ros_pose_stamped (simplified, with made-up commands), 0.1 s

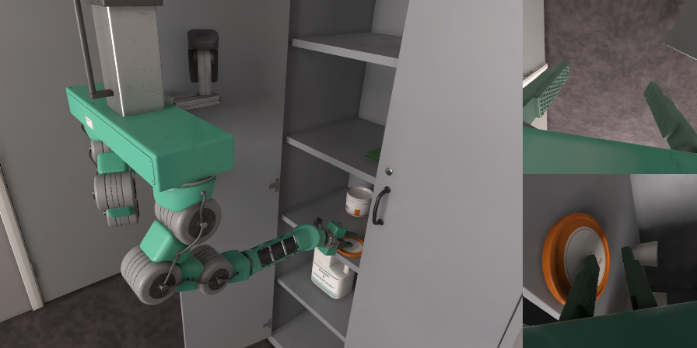R 640 -263 34, 92 -15 -37, 36 -6 93, 31. L 120 532 53, 0 0 -100, 0 -100 0, 104. Base. Camera -342 -902 864, 57 68 -46, 78 -63 3
right_pose: {position: {x: 0.6396, y: -0.2631, z: 0.0339}, orientation: {x: 0.631, y: 0.534, z: 0.366, w: 0.428}}
right_gripper: {position: 0.0308}
left_pose: {position: {x: 0.1205, y: 0.5323, z: 0.0529}, orientation: {x: 1.000, y: 0.000, z: 0.000, w: 0.000}}
left_gripper: {position: 0.1040}
base: {forward: 0.0000, left: 0.0000, turn_left: 0.000}

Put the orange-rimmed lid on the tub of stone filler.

right_pose: {position: {x: 0.6068, y: -0.2620, z: 0.0310}, orientation: {x: 0.633, y: 0.535, z: 0.363, w: 0.425}}
right_gripper: {position: 0.0316}
left_pose: {position: {x: 0.1196, y: 0.5325, z: 0.0530}, orientation: {x: 1.000, y: 0.000, z: 0.000, w: 0.000}}
